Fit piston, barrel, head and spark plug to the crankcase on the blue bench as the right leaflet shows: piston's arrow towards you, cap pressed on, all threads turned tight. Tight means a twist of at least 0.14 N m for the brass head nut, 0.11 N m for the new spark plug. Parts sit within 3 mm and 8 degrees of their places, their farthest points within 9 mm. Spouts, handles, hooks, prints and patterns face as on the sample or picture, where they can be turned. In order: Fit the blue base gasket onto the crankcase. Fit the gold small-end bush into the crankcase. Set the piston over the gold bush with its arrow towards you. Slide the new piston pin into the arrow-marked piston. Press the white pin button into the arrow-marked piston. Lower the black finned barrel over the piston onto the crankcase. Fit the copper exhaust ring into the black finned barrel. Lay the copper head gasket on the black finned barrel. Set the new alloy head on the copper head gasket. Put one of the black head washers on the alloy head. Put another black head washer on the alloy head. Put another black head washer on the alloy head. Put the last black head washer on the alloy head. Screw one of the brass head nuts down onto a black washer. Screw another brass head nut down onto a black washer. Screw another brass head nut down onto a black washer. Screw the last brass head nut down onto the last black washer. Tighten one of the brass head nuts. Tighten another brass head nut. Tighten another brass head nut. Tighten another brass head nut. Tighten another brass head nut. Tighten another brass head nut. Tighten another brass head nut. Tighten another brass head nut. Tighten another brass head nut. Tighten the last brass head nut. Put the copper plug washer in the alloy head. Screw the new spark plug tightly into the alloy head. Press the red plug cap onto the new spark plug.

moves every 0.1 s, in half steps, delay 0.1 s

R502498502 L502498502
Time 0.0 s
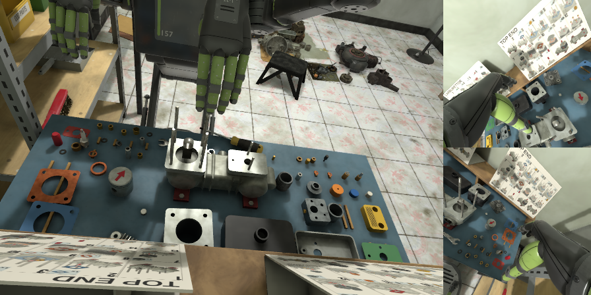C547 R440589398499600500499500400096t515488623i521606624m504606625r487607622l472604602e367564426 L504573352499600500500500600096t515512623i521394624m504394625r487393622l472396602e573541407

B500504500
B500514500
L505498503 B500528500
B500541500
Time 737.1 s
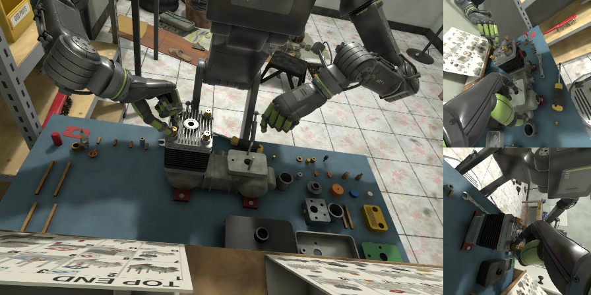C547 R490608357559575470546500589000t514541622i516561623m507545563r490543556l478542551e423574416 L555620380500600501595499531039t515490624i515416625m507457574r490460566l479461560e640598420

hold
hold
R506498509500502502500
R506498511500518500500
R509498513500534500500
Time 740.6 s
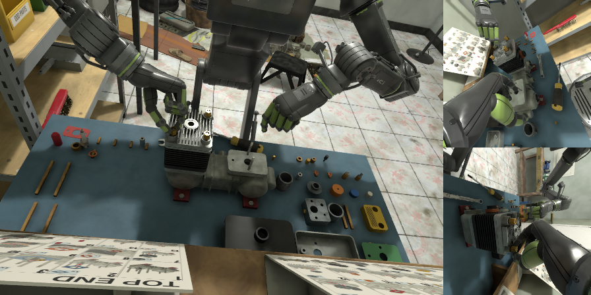C547 R491608359534576444586500552002t509534622i517556621m507545563r489543556l478542551e412570431 L555620380500600501595499531039t515490624i515416625m507457574r490460566l479461560e640598419

R500476500t502506498
R500486500t499498501i500497498
R502494502t500487504i498506504m500500503r500500503l500500502
Rt502487504i498511506m500498507r500498506l501498505
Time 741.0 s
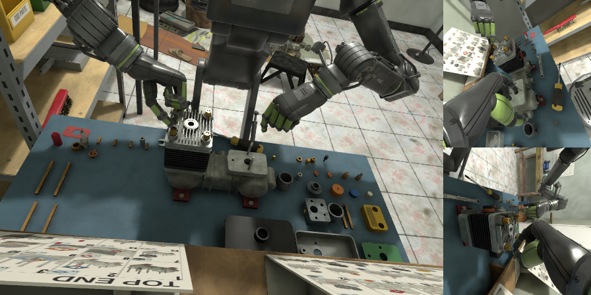C547 R491605359534576444586500551000t511539620i518552619m507545563r489543556l478542551e412570431 L555620380500600501595499531039t515490624i515416625m507457574r490460566l479461560e640598419

Rt503491503i498512505m500497506r500499503l500499503
Rt503496501i499508502m499499506r500498505l501498505
Ri499505501m499501504
R504492501500496500500t501502500i499501501m499501503
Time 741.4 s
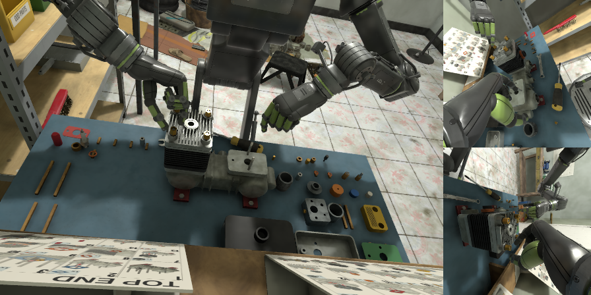C547 R491604359534576444586500551012t514527624i516564625m507543570r490541561l478540556e412570431 L555620380500600501595499531039t515490624i515416625m507457574r490460566l479461560e640598419

R508482500500486500500m500500502r500500502l500500502
R516472499500474500500m500500502
R524466497500464500500
R530468498500460500500r500500501e532500445
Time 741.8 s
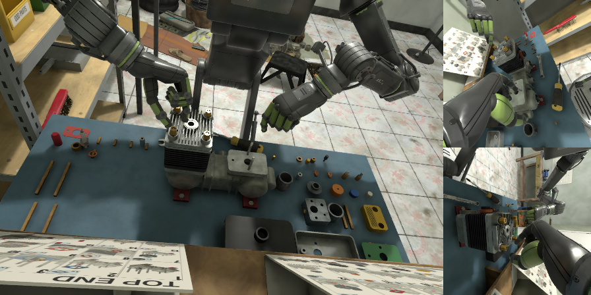C547 R494600359542575449578500563011t515528624i515566626m506543574r490540565l478539560e416570424 L555620380500600501595499531039t515490624i515416625m507457574r490460566l479461560e640598419

R536478497500460500500e537500442
R540492496500460500500e545508440
R542508498500458500500e551510439
R538518497500460500500
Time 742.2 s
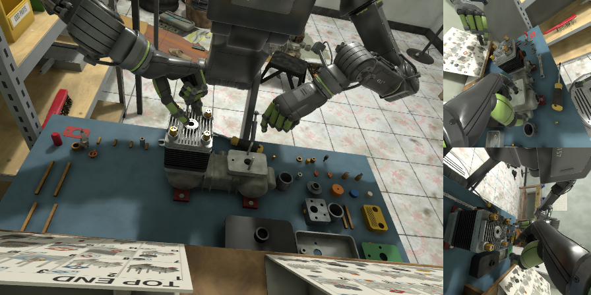C547 R501597358554575462558499582011t515528624i515566626m506544574r490540566l478539560e422571415 L555620380500600501595499531039t515490624i515416625m507457574r490460566l479461560e640598419

R530526498500464500500
R520524498498470500500
R514520499498478502500
R509512502500486502500
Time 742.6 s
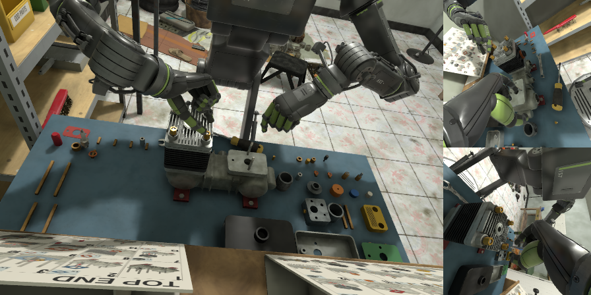C547 R508602358563575480531500595011t515528624i515566626m506544574r490540566l478539560e434574404 L556620380500600501595499531039t515490624i515416625m507457574r490460566l479461560e640598419

R503504504500494500500
R500500502
hold
hold
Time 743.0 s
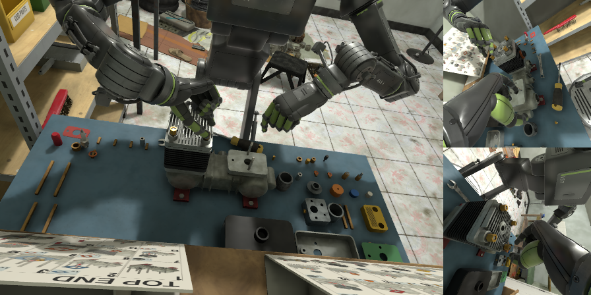C547 R509604358564575482527500596011t515528624i515566626m506544574r490540566l478539560e435574404 L555620380500600501595499531039t515490624i515416625m507457574r490460566l479461560e640598419

hold
R500500502
R500506502
R500514502
R500518502
R500518502
